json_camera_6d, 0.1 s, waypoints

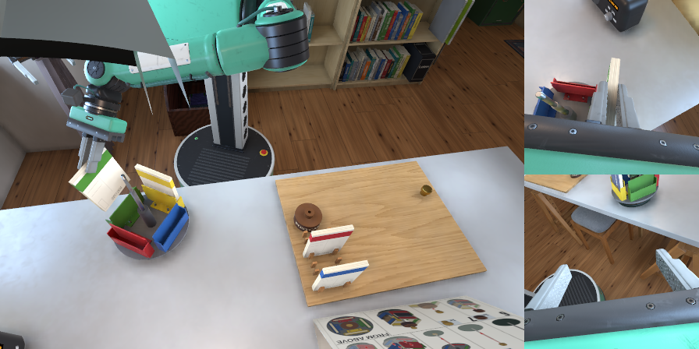R -640 -320 873, 67 73 12, -62 64 -45, 110. L -389 -19 635, -30 94 13, -92 -32 21, 12. Base. Camera 790, 3 -59 -80
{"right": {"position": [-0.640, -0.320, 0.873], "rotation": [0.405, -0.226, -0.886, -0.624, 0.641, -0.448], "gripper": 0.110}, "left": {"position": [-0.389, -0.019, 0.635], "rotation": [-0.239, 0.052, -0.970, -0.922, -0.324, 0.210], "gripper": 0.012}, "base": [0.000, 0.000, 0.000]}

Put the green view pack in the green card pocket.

{"right": {"position": [-0.639, -0.320, 0.872], "rotation": [0.406, -0.226, -0.886, -0.624, 0.640, -0.449], "gripper": 0.110}, "left": {"position": [-0.389, -0.008, 0.650], "rotation": [-0.239, 0.054, -0.970, -0.926, -0.314, 0.211], "gripper": 0.000}, "base": [0.000, 0.000, 0.000]}
